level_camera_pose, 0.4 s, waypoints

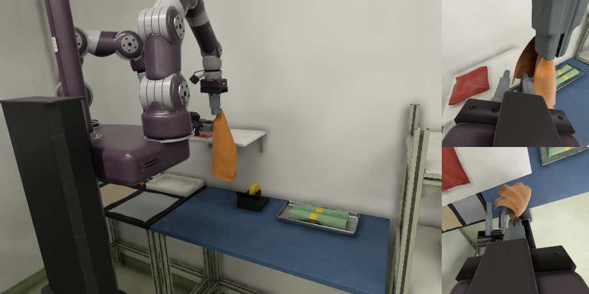R -32 170 1115, 0 100 7, 79 5 -61, 2. L -55 236 1169, 77 25 59, 47 40 -79, 25. Base. Camera 1480, -2 27 96, 100 6 0
R492543529500600507579505439002 L486559542577525559547540421025 B500500500

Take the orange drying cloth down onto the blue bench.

R492543529500600507579505439000 L486559542577525559547540421015
